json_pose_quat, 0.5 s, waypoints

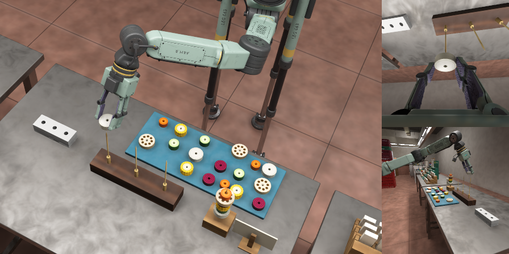R 819 -379 261, 46 -19 -87, 39 92 0, 46. Base. Camera 1695 -48 1457, -60 -6 -80, -20 98 8
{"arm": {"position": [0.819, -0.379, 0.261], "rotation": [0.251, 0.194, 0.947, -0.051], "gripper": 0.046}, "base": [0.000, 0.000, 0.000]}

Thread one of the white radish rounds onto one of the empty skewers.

{"arm": {"position": [0.826, -0.381, 0.160], "rotation": [0.256, 0.201, 0.944, -0.054], "gripper": 0.042}}
